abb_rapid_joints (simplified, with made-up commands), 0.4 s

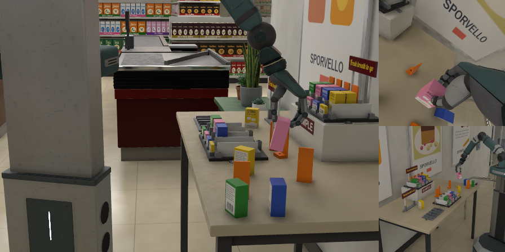R joints 91 49 93 12 0, 62 -600 1051, 0 20 -98, -1 -98 -20, 32, tips 15 23 124, 22 69 126, 4 70 125. Torso joints 859. Base. Camera -1249 -608 1348, 95 20 -24, 21 -98 1
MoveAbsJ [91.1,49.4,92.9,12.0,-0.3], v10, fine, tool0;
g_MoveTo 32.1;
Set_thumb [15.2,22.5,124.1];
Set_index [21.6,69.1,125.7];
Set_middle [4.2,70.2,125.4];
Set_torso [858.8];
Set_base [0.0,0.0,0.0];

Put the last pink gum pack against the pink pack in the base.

MoveAbsJ [91.0,49.2,93.0,12.0,-0.2], v400, fine, tool0;
g_MoveTo 17.5;
Set_thumb [17.0,29.5,123.0];
Set_index [21.3,63.6,124.6];
Set_middle [4.2,68.2,124.9];
Set_base [93.5,3.7,4.6];
